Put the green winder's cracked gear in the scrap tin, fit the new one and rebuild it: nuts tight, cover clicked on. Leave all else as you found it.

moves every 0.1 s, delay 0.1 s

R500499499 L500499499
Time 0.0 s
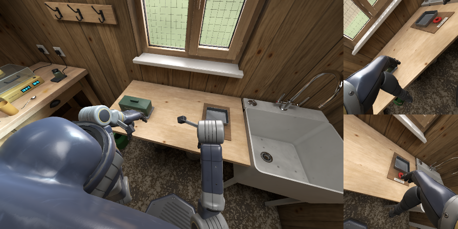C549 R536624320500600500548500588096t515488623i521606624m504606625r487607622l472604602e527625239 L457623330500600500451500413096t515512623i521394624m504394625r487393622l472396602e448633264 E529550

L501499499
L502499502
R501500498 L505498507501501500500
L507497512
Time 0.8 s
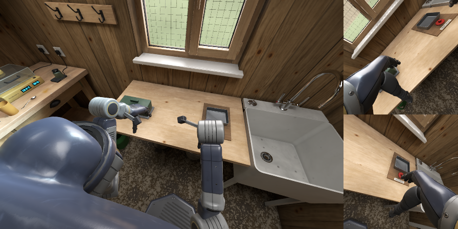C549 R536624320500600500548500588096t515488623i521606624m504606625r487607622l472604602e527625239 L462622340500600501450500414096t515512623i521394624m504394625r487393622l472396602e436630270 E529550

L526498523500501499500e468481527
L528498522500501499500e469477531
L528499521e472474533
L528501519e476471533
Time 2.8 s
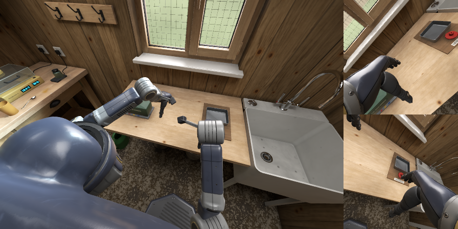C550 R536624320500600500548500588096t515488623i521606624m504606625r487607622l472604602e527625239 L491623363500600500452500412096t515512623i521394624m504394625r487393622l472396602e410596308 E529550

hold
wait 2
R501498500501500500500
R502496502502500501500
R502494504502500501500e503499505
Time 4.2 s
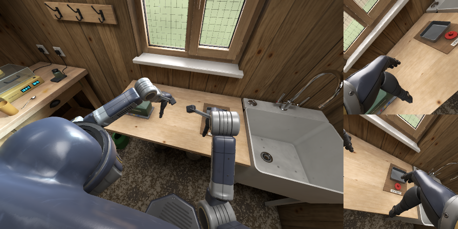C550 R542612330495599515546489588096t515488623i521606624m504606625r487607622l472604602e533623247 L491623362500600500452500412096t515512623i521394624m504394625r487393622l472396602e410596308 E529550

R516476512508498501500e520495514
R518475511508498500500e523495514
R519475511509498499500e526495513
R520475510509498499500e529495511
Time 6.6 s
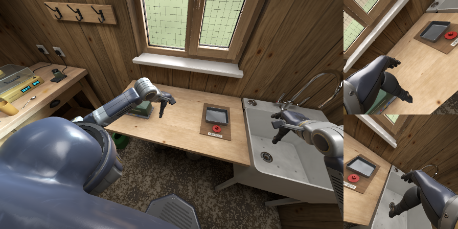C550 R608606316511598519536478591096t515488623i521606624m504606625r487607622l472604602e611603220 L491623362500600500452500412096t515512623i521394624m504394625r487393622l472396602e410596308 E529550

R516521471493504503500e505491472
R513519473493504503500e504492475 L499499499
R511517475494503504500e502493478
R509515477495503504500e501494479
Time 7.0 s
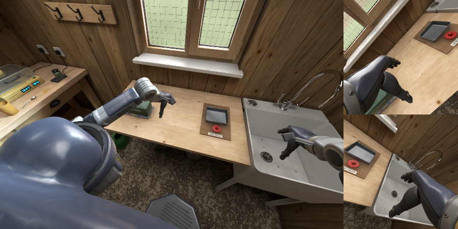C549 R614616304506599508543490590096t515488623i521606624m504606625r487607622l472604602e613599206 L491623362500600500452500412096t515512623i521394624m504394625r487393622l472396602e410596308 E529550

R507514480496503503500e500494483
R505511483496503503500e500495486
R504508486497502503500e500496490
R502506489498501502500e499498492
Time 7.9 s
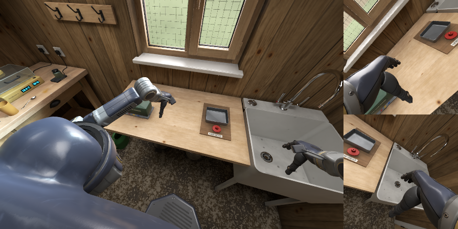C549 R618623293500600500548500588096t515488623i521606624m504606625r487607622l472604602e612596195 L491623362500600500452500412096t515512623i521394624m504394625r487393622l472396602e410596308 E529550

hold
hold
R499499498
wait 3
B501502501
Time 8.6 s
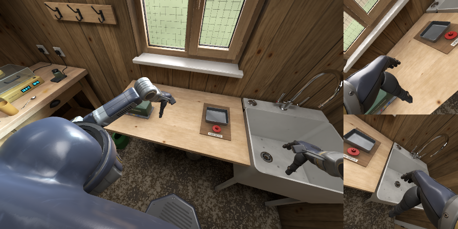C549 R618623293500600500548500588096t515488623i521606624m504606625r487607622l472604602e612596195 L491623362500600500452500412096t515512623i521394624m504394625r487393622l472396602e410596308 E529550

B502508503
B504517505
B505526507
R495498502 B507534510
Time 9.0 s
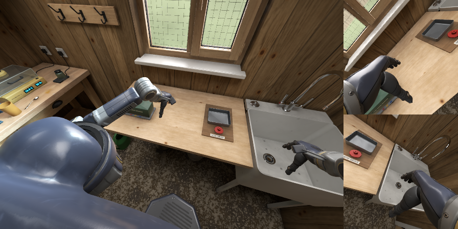C549 R617623293499600500548500588096t515488623i521606624m504606625r487607622l472604602e612596195 L490622363499600500452500412096t515512623i521394624m504394625r487393622l472396602e410596308 E529550

B509541513
B510547514
B511552516
B512557517
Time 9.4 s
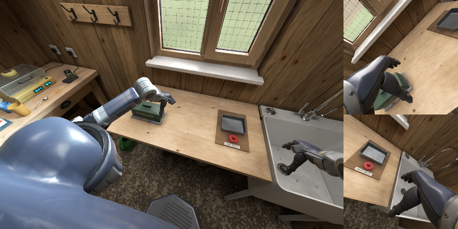C549 R617623293500600500548500588096t515488623i521606624m504606625r487607622l472604602e614596193 L490623363500600500452500412096t515512623i521394624m504394625r487393622l472396602e412596306 E529550

B513560518
B513563519
B513564520
B514565520
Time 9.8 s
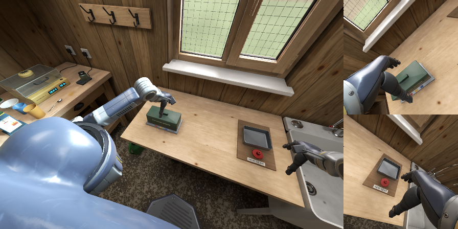C549 R617623293500600500548500588096t515488623i521606624m504606625r487607622l472604602e615596191 L491623362500600500452500412096t515512623i521394624m504394625r487393622l472396602e413596306 E529550

B514564520
B513562519
B512559518
B512555516
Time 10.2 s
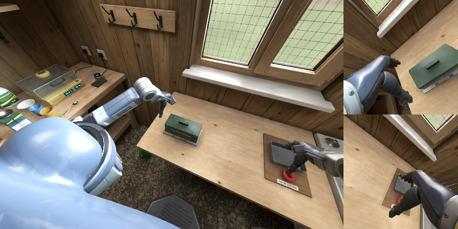C550 R618623292500600500548500588096t515488623i521606624m504606625r487607622l472604602e615596191 L491623362500600500452500412096t515512623i521394624m504394625r487393622l472396602e413596305 E529550

B511550515
B509544514
B508537512
B507530509
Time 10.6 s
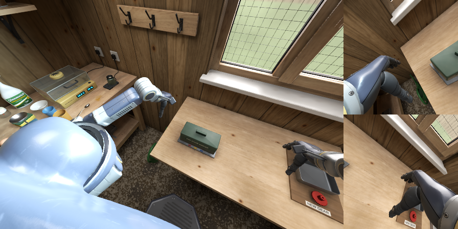C550 R618623292500600500548500588096t515488623i521606624m504606625r487607622l472604602e613596194 L491623362500600500452500412096t515512623i521394624m504394625r487393622l472396602e410596307 E529550

B505522506
B503514504
B501506502
hold
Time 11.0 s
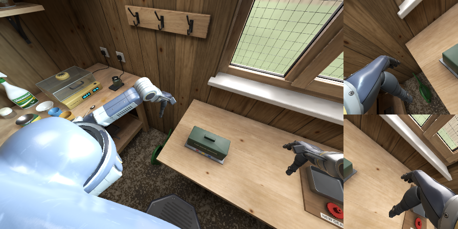C550 R618623292500600500548500588096t515488623i521606624m504606625r487607622l472604602e613596194 L491623362500600500452500412096t515512623i521394624m504394625r487393622l472396602e411596307 E529550

hold
hold
hold
hold
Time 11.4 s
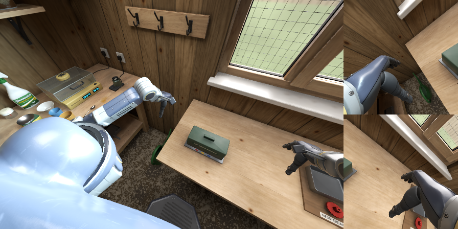C549 R617623293500600500548500588096t515488623i521606624m504606625r487607622l472604602e612596195 L490623363500600500452500412096t515512623i521394624m504394625r487393622l472396602e409596308 E529550

hold
hold
R500499498e502502502 L500498498e500502503
Re504504503 Le500504505
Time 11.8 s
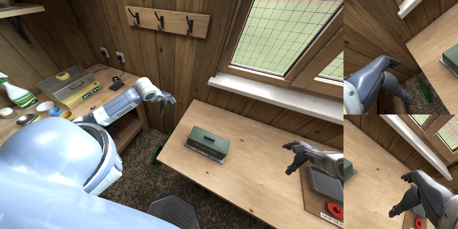C550 R618623293500600500548500588096t515488623i521606624m504606625r487607622l472604602e613596195 L491623362500600500452500412096t515512623i521394624m504394625r487393622l472396602e410596308 E529550

Re505504503 Le501504506
Re505504504 Le501505506
R499498499e505506504 Le501506506
Re506507505 L499499499e501507507
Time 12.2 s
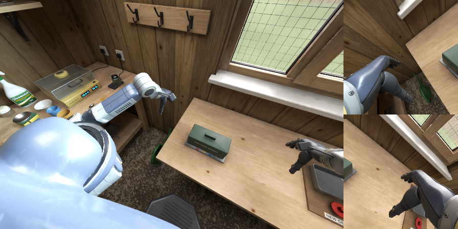C549 R618617293500600500548500588096t515488623i521606624m504606625r487607622l472604602e614593196 L491617362500600500452500412096t515512623i521394624m504394625r487393622l472396602e410593310 E529550

Re507507505 Le501507508
Re507508506 Le501507509
Re507508506 Le501507509
Re507508506 Le502508509
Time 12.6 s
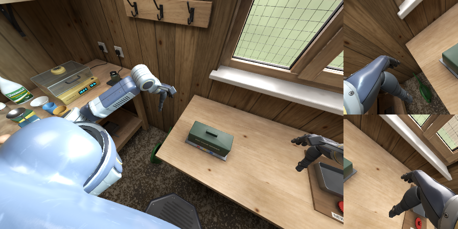C549 R618609293500600500548500588096t515488623i521606624m504606625r487607622l472604602e617588197 L491609362500600500452500412096t515512623i521394624m504394625r487393622l472396602e410588313 E529550

Re507507506 Le502508509
Re506507507 Le502508509
Re506508507 Le502508508
Re506508507 Le503507508
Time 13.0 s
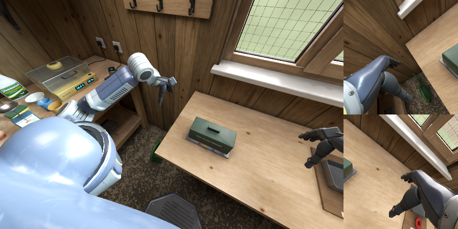C549 R618600293500600500548500588096t515488623i521606624m504606625r487607622l472604602e620583200 L491600362500600500452500412096t515512623i521394624m504394625r487393622l472396602e410582317 E529550

Re505507506 Le503507508
Re505506506 Le503507507
Re504506506 Le503506506
Re504506506 Le503506506
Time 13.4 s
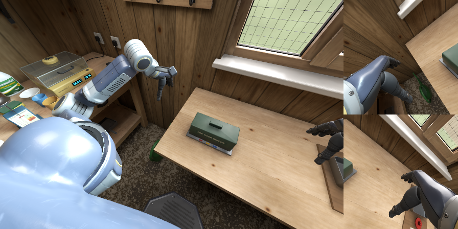C550 R617591293500600500548500588096t515488623i521606624m504606625r487607622l472604602e622577202 L491591362500600500452500412096t515512623i521394624m504394625r487393622l472396602e411577320 E529550

Re503505505 Le502505505
R500500499e502504504 L500500499e502504504
Re502504503 Le502504503
Re501503503 Le502504503
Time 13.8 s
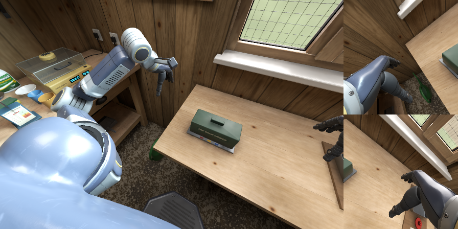C550 R618584292500600500548500588096t515488623i521606624m504606625r487607622l472604602e623573204 L491584362500600500452500412096t515512623i521394624m504394625r487393622l472396602e412573322 E529550

R499501500 L499500499
Re501502502 Le501501501
R499500499
hold
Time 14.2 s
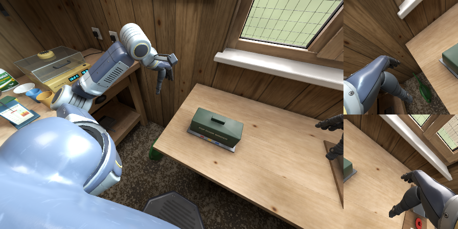C549 R617582293500600500548500588096t515488623i521606624m504606625r487607622l472604602e624571205 L491582362500600500452500412096t515512623i521394624m504394625r487393622l472396602e413571322 E529550

hold
hold
E495499
E475497
E444493
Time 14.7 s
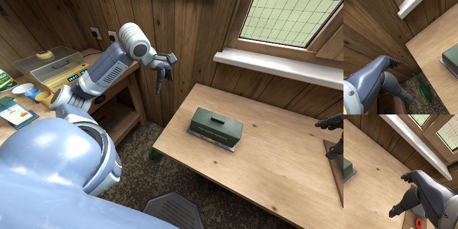C549 R617582294500600500547500588096t515488623i521606624m504606625r487607622l472604602e624572206 L489582362500600500453500412096t515512623i521394624m504394625r487393622l472396602e411571321 E528550

E410488
E386485
E376483
E382484
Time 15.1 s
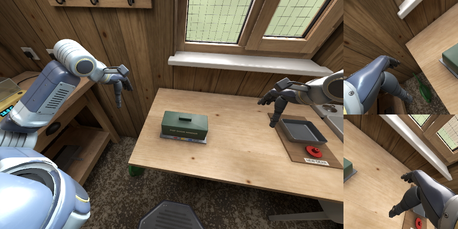C547 R590583328500600500517500599096t515488623i521606624m504606625r487607622l472604602e625572246 L447583352500600500483500401096t515512623i521394624m504394625r487393622l472396602e386572289 E510547

E404487
E439492
hold
hold
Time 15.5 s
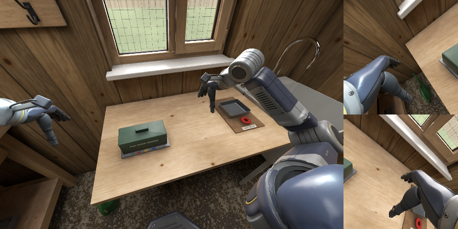C543 R535585357500600500471500596096t515488623i521606624m504606625r487607622l472604602e603574300 L397584315500600500529500404096t515512623i521394624m504394625r487393622l472396602e371574231 E483544

hold
hold
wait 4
Ri501500500m501500500r500484501l500495502
Ri502500500r500456492l502471507
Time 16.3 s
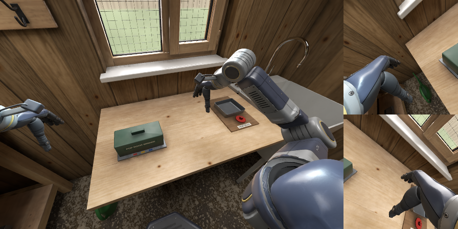C543 R532585358500600500468500595096t515488623i521606624m504606625r487607622l472604602e601574303 L395585313500600500531500405096t515512623i521394624m504394625r487393622l472396602e371574228 E482543

Rm502500500r502438465l506442491
Ri502500500r503451448l507441464
Rr503477457l505466455
Rr501496479l501493467
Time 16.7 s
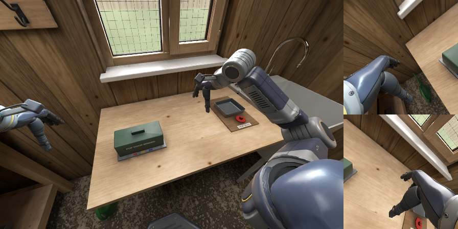C543 R532585358500600500468500595096t515488623i523605624m506606625r489544590l477547595e601574303 L395585313500600500531500405096t515512623i521394624m504394625r487393622l472396602e371574228 E482543

Rl500501486
Rr500501496l501500495
Rl500499497
Rr500500498 Li501500500m501500500r500516501l500505502
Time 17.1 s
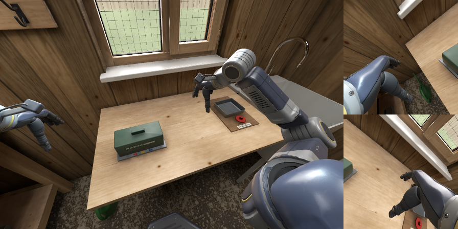C543 R532585358500600500468500595096t515488623i524605624m506606625r490540569l479539561e601574303 L395585313500600500531500405096t515512623i521394624m504394625r487393622l472396602e371574228 E482543

Rr500500499l500500499 Li502500500r500544493l502529507
Lm502500500r502563465l506558491
Li502500500r503549448l507559464
Lr502521456l505534455
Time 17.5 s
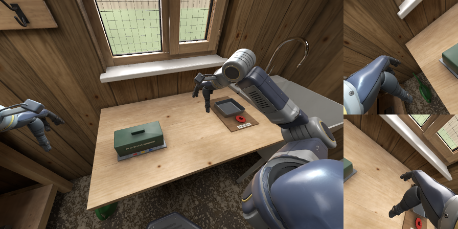C543 R532585358500600500468500595096t515488623i524605624m506606625r490540567l479539559e601574303 L395585313500600500531500405096t515512623i523395624m505394625r488438613l474427608e371574228 E482543

Lr501504480l501508466
Ll500500488
R500500498t500502501i500496501m500498500 L501500499t500498501i500504501m500502500r500500496l500500494
R493506493500495500500t500510501i500486501m500489500 L512503503t500489501i500514501m500511500
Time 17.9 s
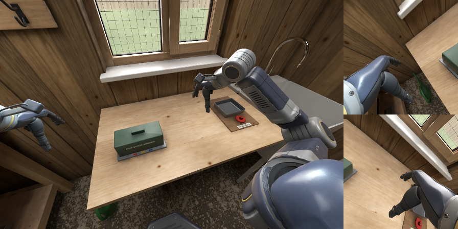C543 R532585358500600500468500595096t515488623i524605624m506606625r490540567l479539559e601574303 L395585313500600500531500405096t515512623i524395624m506394625r490461571l478461562e371574228 E482543

R485514485500488500500t500511501i500486501m500488500 L526506508t500489501i500514501m500512500
R480518481500484500500t500513501i500489500m500488500 L537508512t500487501i500511500m500512500
R479520480500483500500t500512500i500490500m500488500 L544510514t500488500i500510500m500512500e505495532
R478520479500482500500t500512500i500489500m500488500 L547511514t500487500i500511500m500512500e508493536
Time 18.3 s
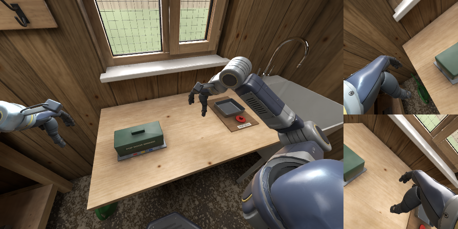C543 R527590353500600500454500589078t515499624i524591626m506594625r490540567l479539559e600579302 L405587316500600500531500405078t515501624i524409626m506406625r490460567l478461559e372574236 E482543

R478519479500482500500t500512500i500489500m500488500 L547511514t500488500i500511500m500512500e512496539
R480517480500484500500t500512500i500489500m500488500 L547511514t500489500i500511500m500512500e515495540
R483516483500486500500t500511500i500495500m500489500 L547511514t500490500i500505500m500512500
R489510489500492501500i500495500m500495500 L547511515t500492500i500506500m500505500
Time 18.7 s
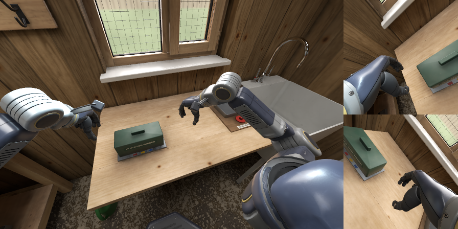C543 R517599344501600500432501574050t515514625i524578626m506580625r490540567l479539559e598586301 L426593323500600500531500405049t515486625i524422626m506421625r490460567l478461559e377571252 E482543

R496503495500497501500t500502500m500497500 L547511515t500498500m500504500
Ri500497500m500498500 L546511514t500497500e527497537
Rt501510498i499493499m500493498r500500498l500500499 L545511514t500494499i500504499m500505499r500500499e530496535
Rt500501500i500499500m500499500r500500499l500500501 L537508511t500499500i500501500m500501500e526499527
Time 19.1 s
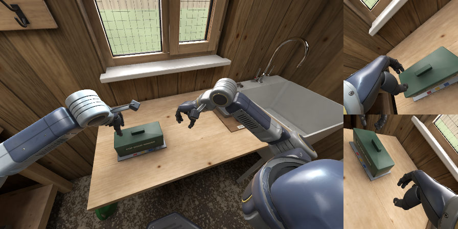C543 R514602341500600500427500568038t515520625i524573626m506573625r490540567l479539559e597589300 L447598330500600500531500405036t515480625i524428626m506428625r490460567l478461559e388570270 E482543

Ri500501500l500500501 L527506507t499500500e519500518
Rt499496501r500500501l500500501 L515503504t500502500
hold
hold
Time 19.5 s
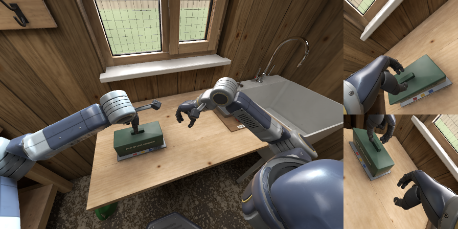C543 R514601341500600500427500568035t515522624i524572626m506572625r490540566l479539560e597588300 L460601334500600500531500405033t515477624i524429626m506429625r490460566l478461559e397569280 E482543

hold
hold
hold
hold
hold
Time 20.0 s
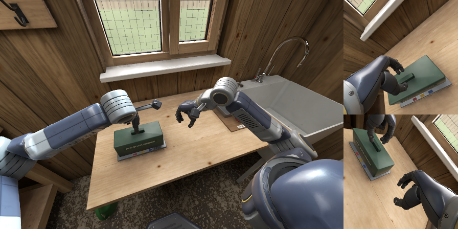C543 R514601341500600500427500568036t515521625i524572626m506572625r490540566l479539560e597588300 L460600334500600500531500405034t515478624i524429626m506429625r490460566l478461559e397569280 E482543

hold
L498500498
hold
L499500499
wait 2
L499508499
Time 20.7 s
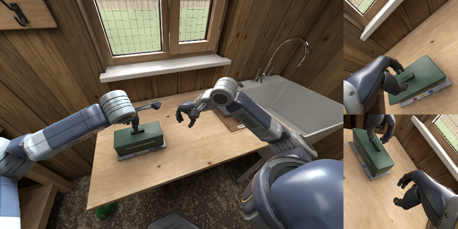C543 R514601341500600500427500568036t515521625i524572626m506572625r490540566l479539560e597588300 L459601334500600500531500405034t515478624i524429626m506429625r490460566l478461559e397569279 E482543

L499516499
L498515499
L499510499t500496500i500505500m500504500
L500506499t500495500i500506500m500505500
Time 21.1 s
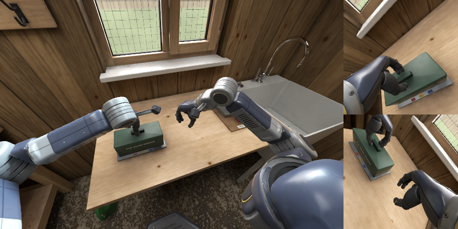C543 R514601341500600500427500568036t515521625i524572626m506572625r490540566l479539560e597588300 L459606334500600500531500405034t515478624i524429626m506429625r490460566l478461559e397572278 E482543

Li500506500m500505500
Lt500496500i500506500m500505500
Lt500497500i500506500m500505500
Lt500497500i500506500m500505500
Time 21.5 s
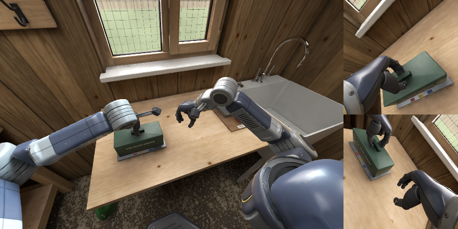C543 R514601341500600500427500568036t515521625i524572626m506572625r490540566l479539560e597588300 L459608334500600500531500405021t515472624i524437626m506435625r490460566l478461559e397573278 E482543

Lt500496500i500507500m500505500
Lt500496500i500502499m500505500
L500500498t500496500m500505500
Lt500499500i499505499m500501499
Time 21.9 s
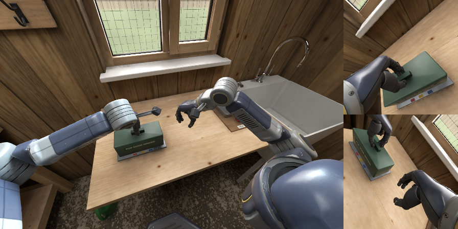C543 R514601341500600500427500568036t515521625i524572626m506572625r490540566l479539560e597588300 L459607334500600500531500405014t515469624i524440626m506440626r490460566l478461559e397573278 E482543

Lt502479492i497516495m500511494r500500498l501499499
Lt505461480i495525490m499520488r500500497l501499497
Lt507452469i493530484m498525484
Lt507453470r500500497l501500498
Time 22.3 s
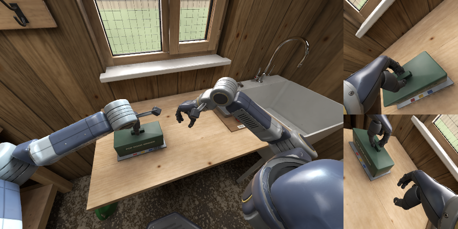C543 R514601341500600500427500568036t515521625i524572626m506572625r490540566l479539560e597588300 L459607334500600500531500405010t516467624i524442626m506441625r490460564l479461558e397573278 E482543

Li493531484m499525485r500500497l501500498
L500499498l500500498
L500497498r500500497l500500498
L500495498
